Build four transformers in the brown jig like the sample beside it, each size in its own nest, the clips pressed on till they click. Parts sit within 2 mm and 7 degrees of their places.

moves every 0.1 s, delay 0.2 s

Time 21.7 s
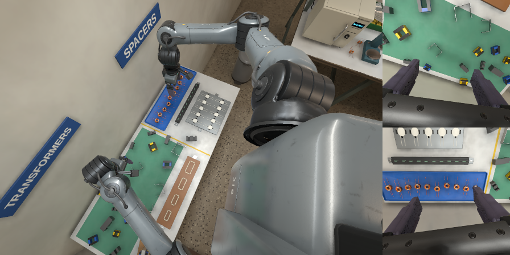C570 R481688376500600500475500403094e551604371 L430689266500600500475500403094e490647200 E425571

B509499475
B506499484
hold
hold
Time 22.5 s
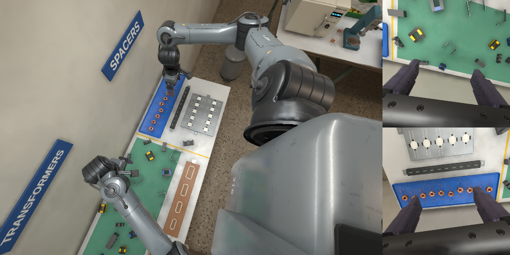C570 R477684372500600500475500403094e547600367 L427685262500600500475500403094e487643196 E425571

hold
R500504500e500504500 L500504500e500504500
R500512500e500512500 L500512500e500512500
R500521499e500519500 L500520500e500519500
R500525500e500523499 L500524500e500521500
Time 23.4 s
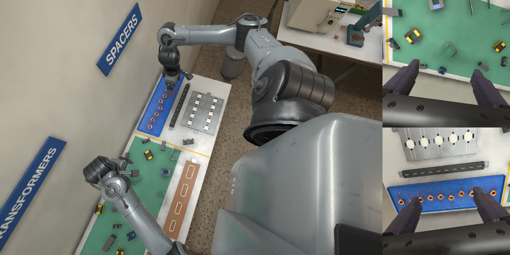C571 R477686369500600500475500403094e548602364 L427687259500600500475500403094e488645193 E425571

hold
hold
hold
hold
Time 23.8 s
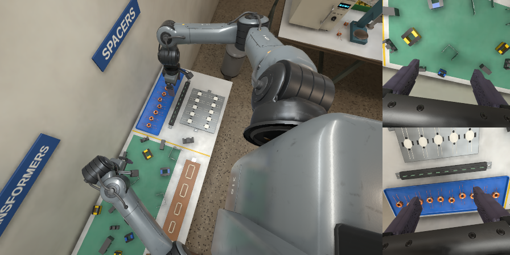C570 R479682377500600500475500403094e549598372 L428683266500600500475500403094e489641200 E425571

L500500500 E501500
E513500
E537499
E568498
E599498
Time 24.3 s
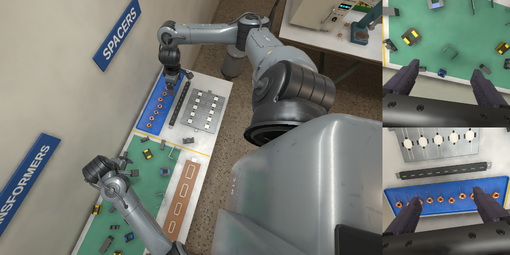C570 R479682377500600500474500403094e549598372 L428683267500600500475500403094e489641200 E425571

E625497
E642497
E650496
E647497
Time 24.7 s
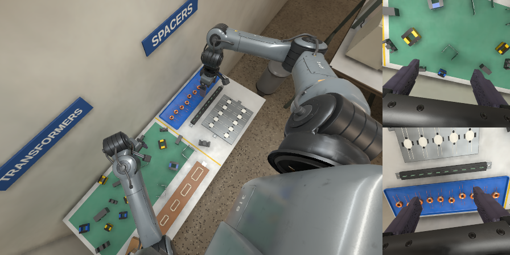C570 R524684369500600500446500416094e589600343 L441686281500600500446500416094e478644199 E447570

E633497
E610498
E579498
E546499
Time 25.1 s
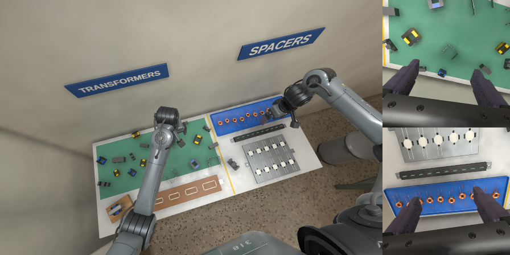C570 R600681325500600500406500466094e636597264 L481682304500600500406500466094e461640217 E480569

hold
hold
hold
hold
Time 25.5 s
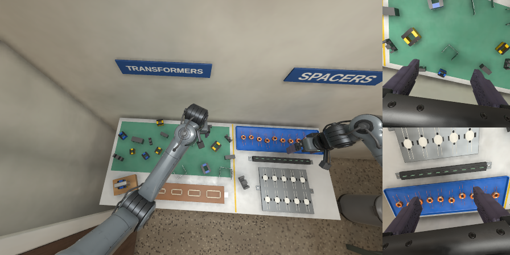C569 R625687297500600500400500498094e640603229 L506688316500600500400500498094e459646240 E500569

hold
hold
R487505492500497500500e503495497 L484505507501509502500
R473511483500494500460e506488495 L468511514502518504470
R464518476500493500460e505490495 L457517516501523504500
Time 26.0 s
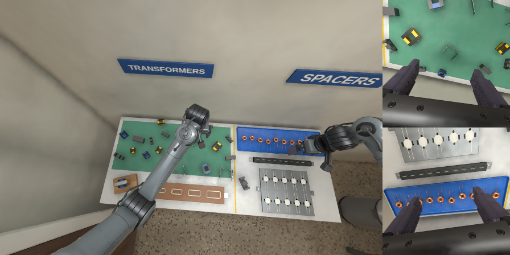C569 R626683291500600500400500499094e640599222 L507685313500600500400500502094e459642237 E500569

R462523475500493500460e501500495 L454523515500526504500
R461526474500493500500e497510495 L452527512500528504500
R460528474500493501468 L451528510500528503500
R461528475500493501500 L452529506499528502500
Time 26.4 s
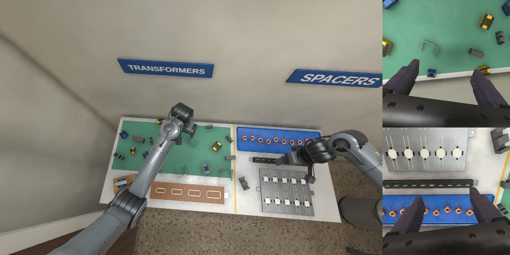C569 R610696285501600500401501488074e641600224 L487697323494600502408493538094e451647241 E500569

R462528476500493500500 L453529503498528501500
R462529476500492500500 L454530500497527499500
R462529476500492500500 L455531496497527498500
R465527477500493500500 L459530493498526498500
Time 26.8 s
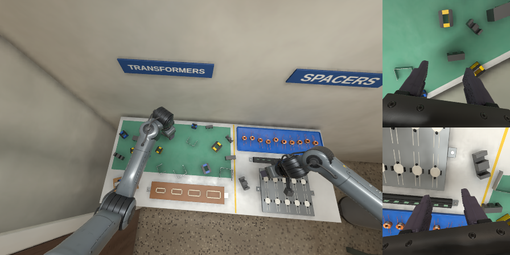C569 R593708274500600500403500477050e638609222 L466710325493600503433493574064e442649239 E500569

R469526479500493500500 L463527492498523497500
R476522485500494500500 L472523493498517497500
R483516490500495500500 L482518495499512497500
R492508495 L491509498
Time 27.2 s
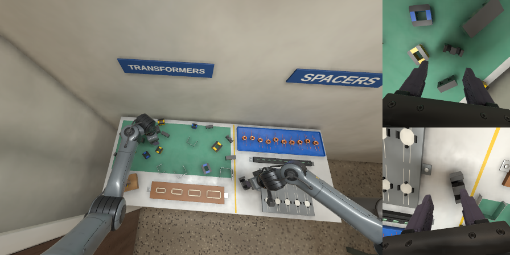C569 R578717260500600500406500467049e631615216 L448719319498600501465499594064e435646234 E500569

L497502500500501500500
L501500500
hold
L499500500
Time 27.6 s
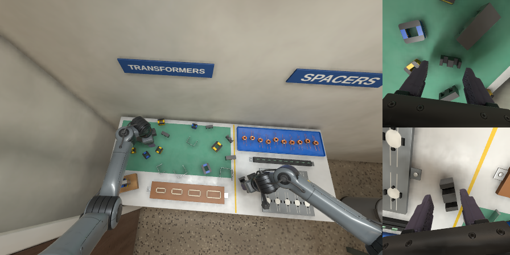C569 R574720258500600500407500464049e629619215 L445723318500600500472500596064e432645234 E500569

L495501502
L492503505
R500500500 L494507504
L498511501
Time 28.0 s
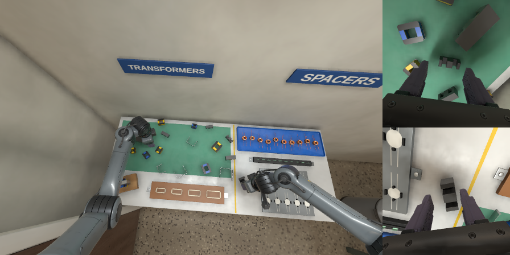C569 R575720258500600500407500464049e629619215 L444723318500600500472500596064e431645235 E500569

L500514499
L501514500
L500510501500500500500
L500506500500500500474
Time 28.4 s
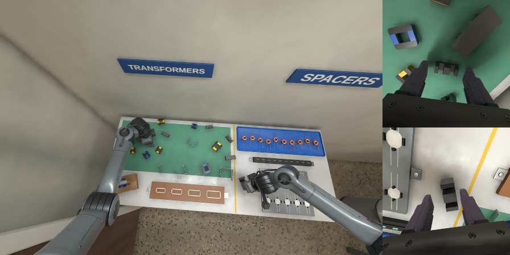C569 R575720258500600500407500464049e629619215 L443727319500600500472500596064e429644237 E500569

hold
hold
hold
hold
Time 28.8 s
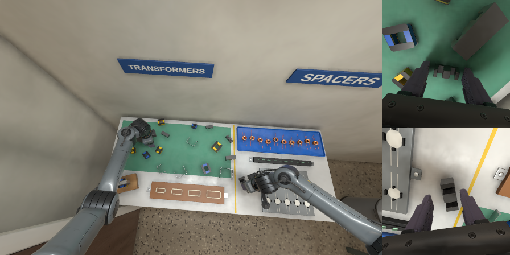C569 R575720258500600500407500464049e629619215 L443730319500600500472500596053e429643238 E500569

hold
L500499500
L500494500500500500495
L501487498500499500500
L504482487500492500500
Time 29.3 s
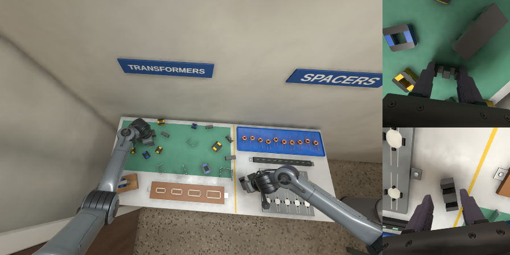C569 R575720258500600500407500464049e629619215 L443730319500600500472500596041e429644238 E500569

L508481473500483500500
L512485459499478500500
L513489451499476500500
L514493447500476500500
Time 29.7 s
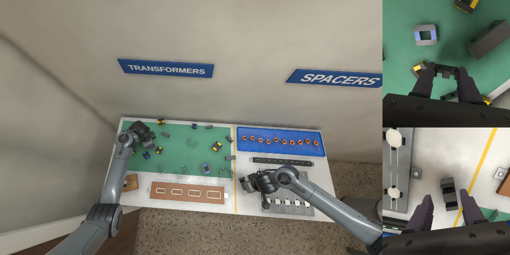C568 R574720258500600500407500464049e629619215 L444723313500600500460500592041e432647229 E500569

L514495446500476500500
L515497447500476500500
L515499448500476500500
L514500447499476500500
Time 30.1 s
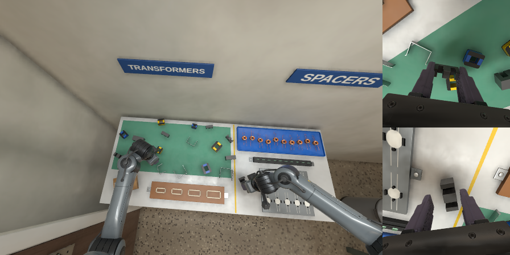C569 R575720258500600500407500464049e629619215 L451719288500600500426500567041e437650204 E500569

L514501447499476500500
L513503451500476500500
L512505456500477500500
L509506466500480499500
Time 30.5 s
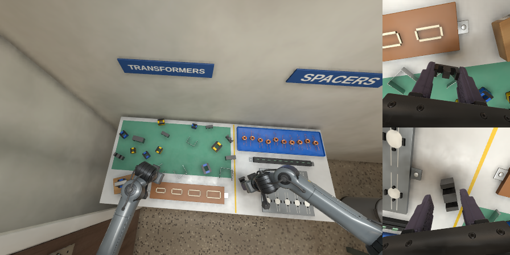C569 R575720258500600500407500464049e629619215 L458719264499600500407500535041e431646183 E500569

L506507477500484499500
L504505488500491500500
hold
hold
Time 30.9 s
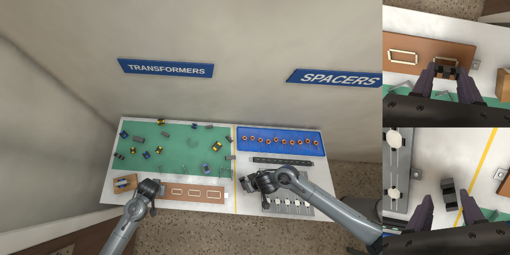C569 R575720258500600500407500464049e629619215 L461722251500600500400500508041e424641173 E500569

hold
hold
R496501504500499500500 L500503501
R492503507 L500505501
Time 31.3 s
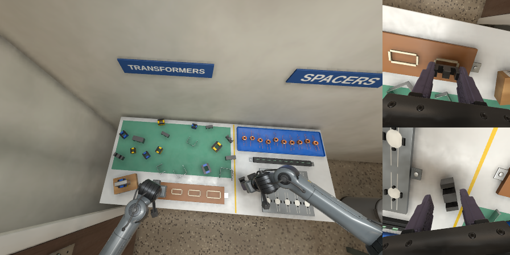C569 R575720258500600500407500464049e629619215 L461722250500600500400500507041e423641173 E500569

R493508506 L499506501
R498513502 L499507501499500500500
R500516499 L501507500
R500515499 L501506500
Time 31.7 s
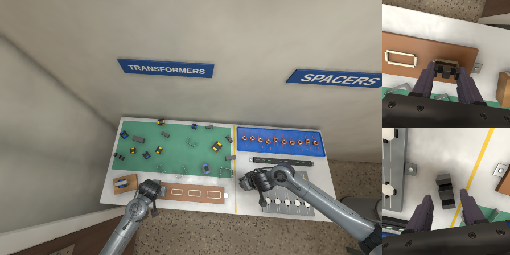C569 R572721260500600500407500463049e627621216 L461724251500600500400500508041e423642173 E500569

R500511500 L500506500
R500507500500500501474 L500505500500500500514
hold
L500501500
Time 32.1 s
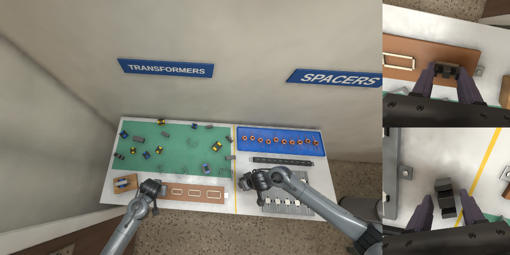C569 R572728260500600500407500463049e625623216 L461727251500600499400500508041e425642174 E500569

R500500500
hold
hold
R500499500501500500494 L500498500
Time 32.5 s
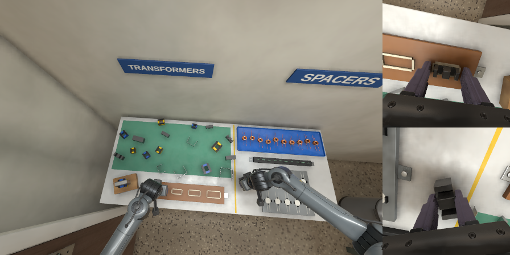C569 R572729260500600500407499463032e625623216 L461728251500600499400500508055e425642175 E500569

R500494500 L500490500
R499487499500498500500 L498482502500501500500
R492481498500490500500 L490483512500509500500
R483479496500482499500 L481489524500519500500
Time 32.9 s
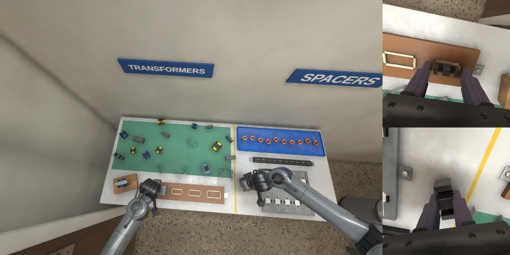C569 R572728260500600501407500463027e625623215 L461726251500600499400500507055e424642174 E500569

R472483492500477500500 L473495534500524500500
R464487489500474500500 L468498539500526500500
R461492487500474500500 L467500540500526500500
R460495487500474500500 L467501540500526500500
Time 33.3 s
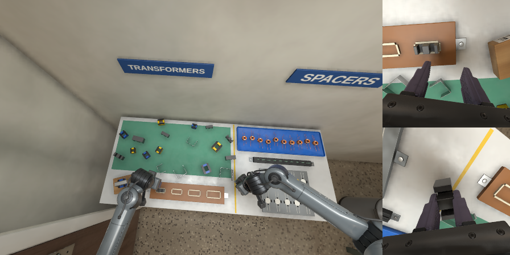C569 R563723260500600501422500437027e625627221 L452724266500600499407500536055e431648179 E500569

R460497486500474500500 L467502540501527500500
R461499487500474500500e475516515 L467503540501527500500
R463502488499474500500e474515516 L467504540500526500500
R467504490500475500500e476513513 L467504541500526500500
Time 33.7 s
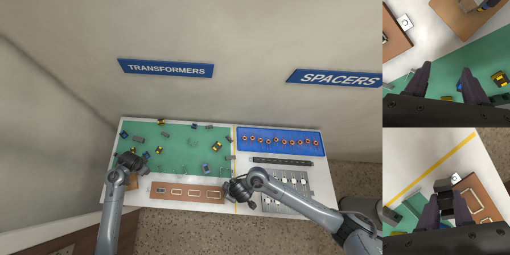C569 R545721254500600501454500411027e616634226 L437725283500600500429500570055e437653195 E500569

R475506492500478500500e482509510 L469504538500526501500
R483508493500483500500e488505508 L473505533500526501500
R492505497500491500500 L479506526501522500500
L485505519501517499500
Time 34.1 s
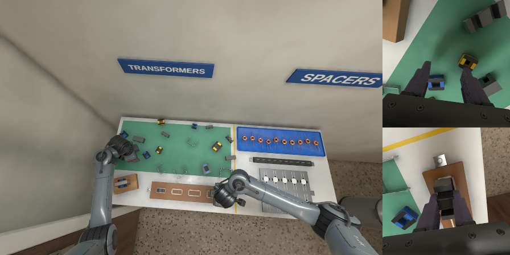C569 R532719246500600500488500401027e606636228 L423723298500600499464501593055e430649212 E500569

L493503509500510500500
R500499500500500500500
hold
hold
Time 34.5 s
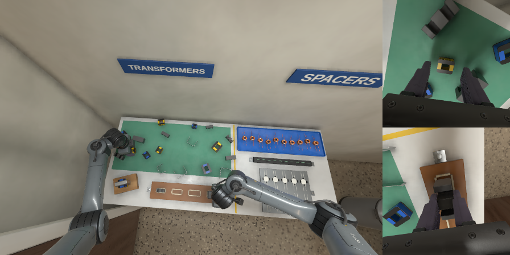C569 R531720246500600500493500400027e605636229 L417725305500600500485500599055e422647223 E500569

R500505500 L500506500
R500510500 L500512500
R500510500 L500513499
R500507501 L500511499
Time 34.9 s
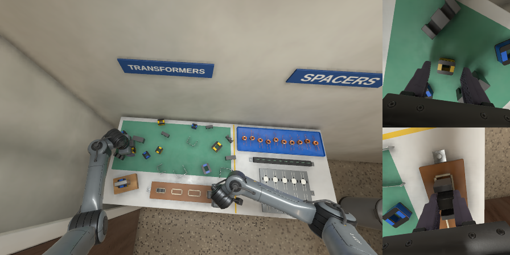C569 R531721246500600500493500400027e605636229 L418726305500600500484500599055e421647223 E500569

R500505500 L500508500
R500504500 L500505501
R500502500
hold
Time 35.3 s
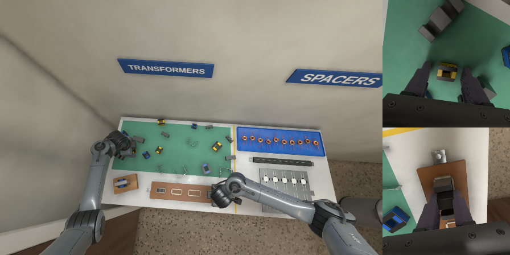C569 R531725246500600500493500400027e605636229 L418731304500600500484500599055e419646224 E500569

R500501500500500500513 L500500500500500500473
hold
hold
hold
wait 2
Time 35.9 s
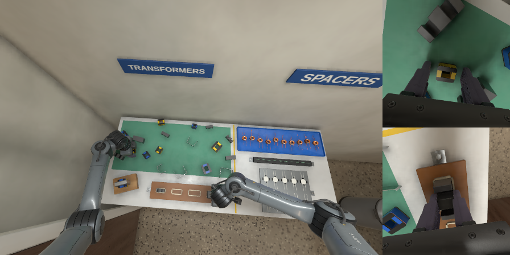C569 R531726246500600500493500400031e605636229 L417732304500600500484500599051e419646224 E500569

hold
L500500500500500500495
R500498500 L500499500
R500488500 L500494500
R501478503500501500500 L502488498
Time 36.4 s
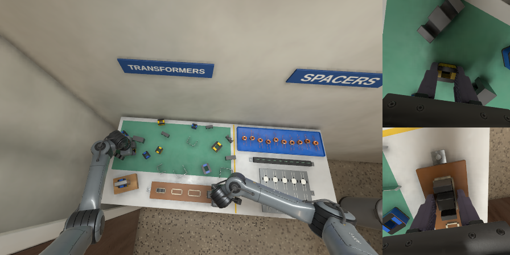C569 R531726246500600500493500400040e605636229 L417732304500600500484500599031e419646224 E500569

R505481516501505501500 L510485488500501500500
R510489529502510501500 L519486476500503500500
R515495539502513501500 L528489467500504500500
R516498547502514502500 L531491462500505500500
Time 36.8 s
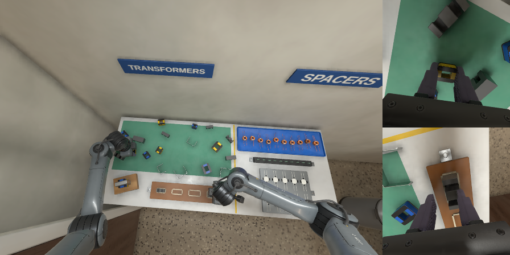C569 R532718251499600502487501401040e605636229 L420726301500600500486500599031e421647220 E500569

R517500550502515503500 L532493461500505499500
R517501549502515503500 L533494461499505499500
R517501549502514502500 L533495460499504500500
R517502550502514502500 L532495460500504500500
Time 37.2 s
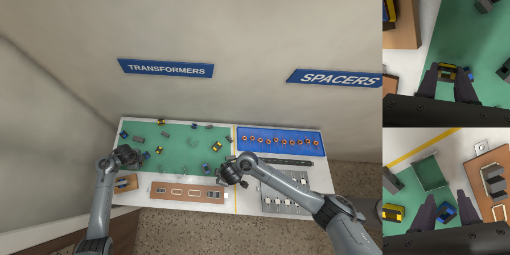C569 R539718271496600505466503406040e608633233 L434722284500600501493499600031e428649204 E500569

R516502549502514503500 L532496460500505500500
R516503549502514503500 L532497460499505500500
R517503549501514503500 L531498463499505499500
R516503549501514504500 L528499466500504499500
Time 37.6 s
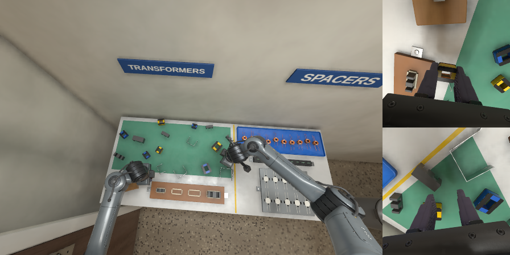C569 R547719293494599508446504416040e607631239 L449720266499600500500500600031e427647188 E500569

R515504546502514504500 L522500473500503500500
R514505541502514503500 L515502481500503500500
R511505533501512503500 L508502490
R508505524501509502500
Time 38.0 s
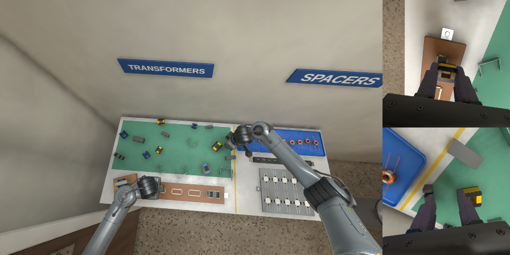C569 R554721314490599512429501430040e603630246 L460720252500600500506500600031e417643181 E500569

R504503512501505501500 L500500500
hold
R500500500
hold
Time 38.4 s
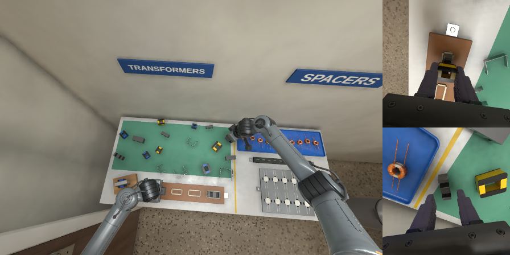C569 R557722323489598514421500438040e599629251 L461720251500600500507500600031e415642181 E500569

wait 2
R500503500 L500504500500501500500
R500507500500501500500 L500507500
R500508500 L500508500
R500508499 L500507500
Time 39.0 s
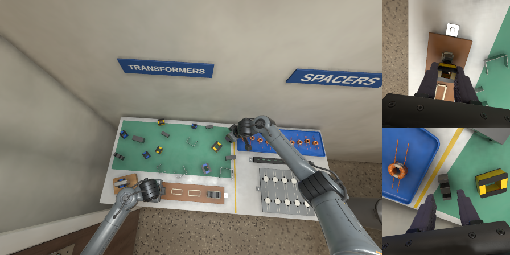C569 R557723323489598514421500438040e598629251 L461721251500600500507500600031e414642182 E500569

R501510500 L500508500
R500512500 L500510500
R500510501 L500509500
R500506500500500500474 L500506500500500500514
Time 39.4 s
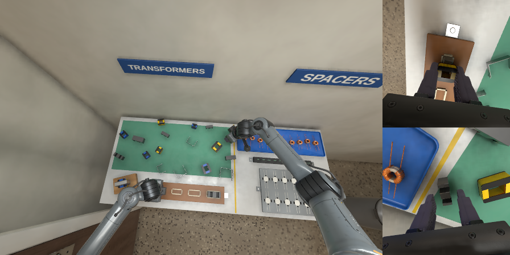C569 R557727323489598514421500439040e597630251 L461725251500600500508500600031e411642185 E500569

hold
hold
hold
hold
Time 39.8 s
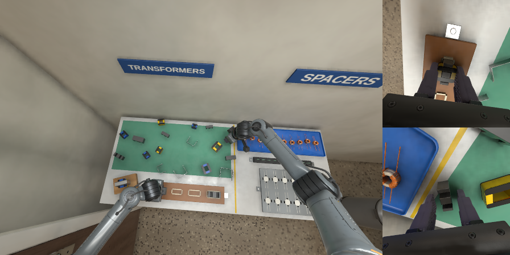C569 R557730323489598514421500439040e595630251 L461727251500600500508500600031e410642187 E500569

hold
hold
hold
R500500500500500500494
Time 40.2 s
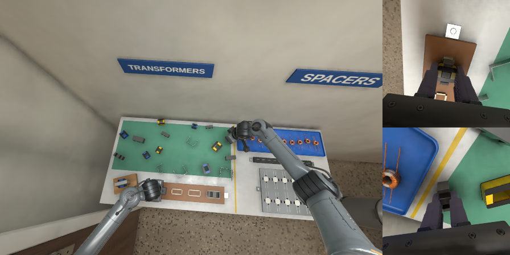C569 R557730323489598514421500439018e595630251 L461727251500600500508500600031e410642187 E500569

hold
R500499500 L500498500
R500494500 L500486500
R498488498 L499474501500499500500
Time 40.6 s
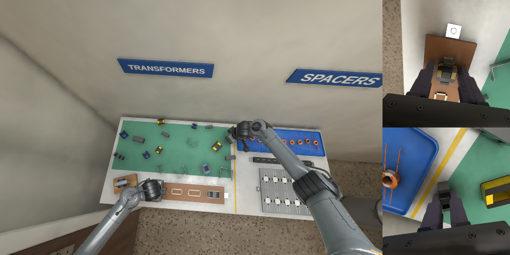C569 R557730323489598514421500439018e595630251 L461727251500600500508500600045e410642187 E500569

R488483489500496499500e509497496 L494473506499494501500
R476482477499491499500 L486476511499489501533
R467485467499488500500 L476480517498486501500
R460490461499487500500 L469484520498484502500
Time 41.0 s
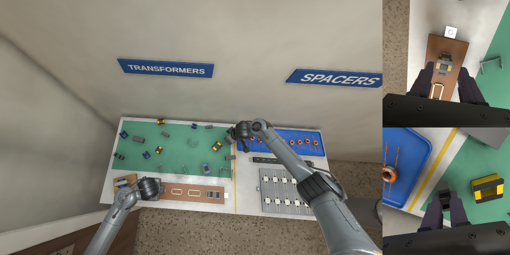C569 R553728323489599513424501435018e598634254 L459721256499600499501501600045e419647183 E500569

R458494459499487499500 L467487523498483502500
R456495459500487500500 L465490525498484503500
R456496459500487500500 L466492526498484502500
R457497458499487500500 L466493525499484502500
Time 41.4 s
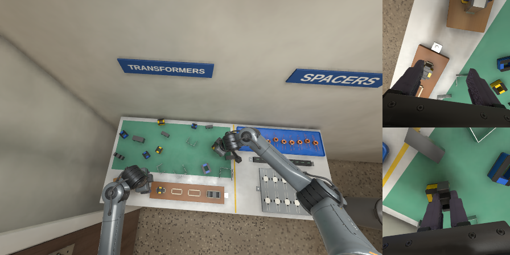C569 R538724308488599510436500423018e598636249 L448715263499600496479503598078e442649181 E500569

R457498459499487500500 L465495526499484503500
R456499459500488500500 L464497527499484503500
R456499459500488501500 L464498526499484503500
R457500458499487501500 L466500525499484503500
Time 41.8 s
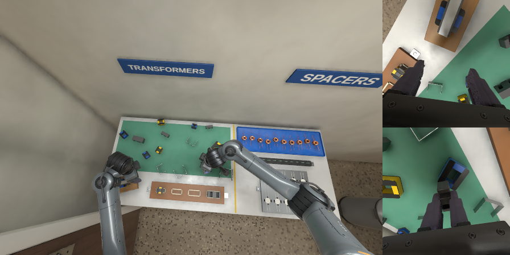C569 R516722287486599507455500411018e593641245 L430712275497600492453505588078e449652193 E500569

R458502458500487500500 L466503525499484503500
R457502459500487500500 L465505525499484503500
R460503461500487501500 L465508525499484503500
R464504465500488501500e477504501 L468512524499484503500
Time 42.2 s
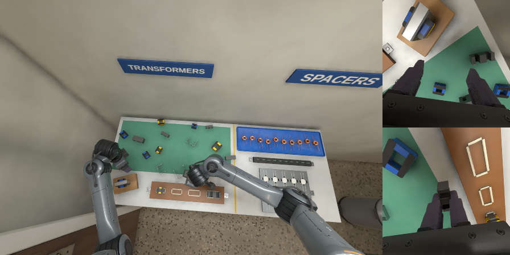C569 R497723268485599505473500404018e583645242 L415713287495599489432504574078e443654207 E500569

R473506473500489501500 L473517520499485503500
R481506482500491501500 L478521516499485504500
R491504490 L486521509499486503500
R497501497500499500500 L494517504500490502500
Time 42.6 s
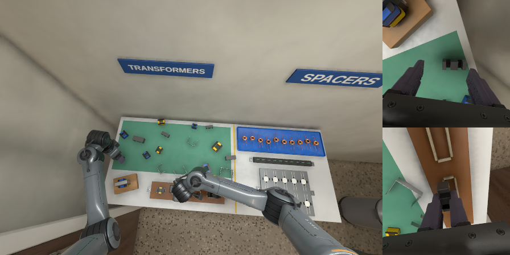C569 R483721251483598502491500400018e573644238 L401715293494599486417503555078e431649216 E500569

L499510501501495502500
hold
L500500500500500500500
hold
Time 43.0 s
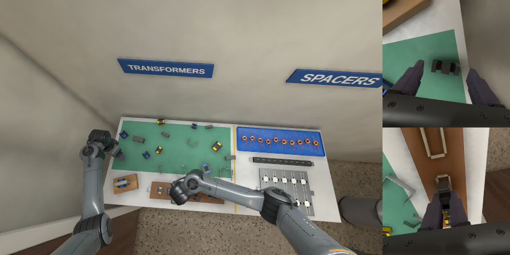C569 R481726253483598501494500400018e571648242 L398725298492598484410500544078e425652222 E500569

L501500501501500499500
R500502500 L500501500504500498500
R500503500 L500502500508500496500
R500503500 L501502501510500495500
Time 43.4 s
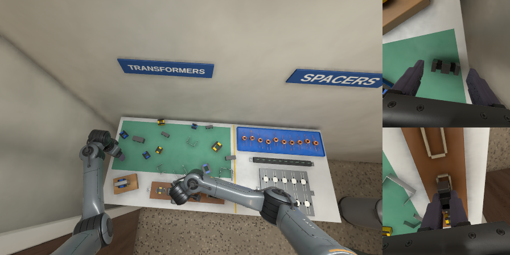C569 R481722250483598501493500400018e571644238 L399721295493599486410500544078e425648219 E500569

R500504500 L502503502510500495500
R500504501 L501507502
R499504501 L500512501
R499504500 L499514501
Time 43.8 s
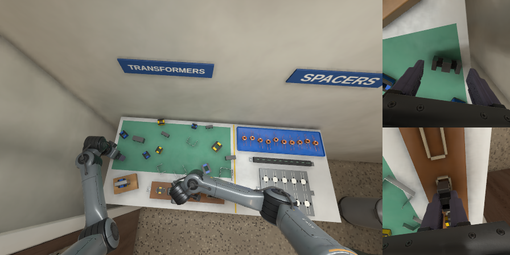C569 R481724250483598501493500400018e571644239 L399723296500600499410500544078e430649215 E500569

R500505500 L500514500
R501506500 L500511499
R500506500500500500513 L500506500501500500474
L500502501
